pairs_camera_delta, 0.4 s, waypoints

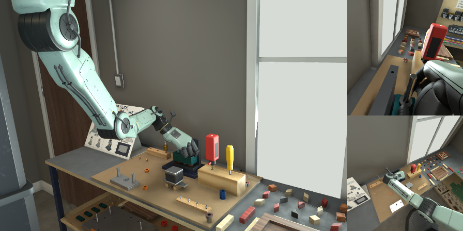R 81 190 1400, 36 80 48, 65 15 -75, 9, tips 23 36 128, 24 75 130, 8 55 76, -13 52 67. Base. Camera 641, -6 -96 -26

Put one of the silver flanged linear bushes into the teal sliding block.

position x=+0 y=+1 z=+0 rotation rx=-0.1 ry=+0.0 rz=+0.0 grip=+2 thumb thumb_x=+0 thumb_y=-1 thumb_z=+0 index index_x=+0 index_y=+1 index_z=+0 middle middle_x=+0 middle_y=+0 middle_z=+0 ring ring_x=+0 ring_y=+0 ring_z=+0
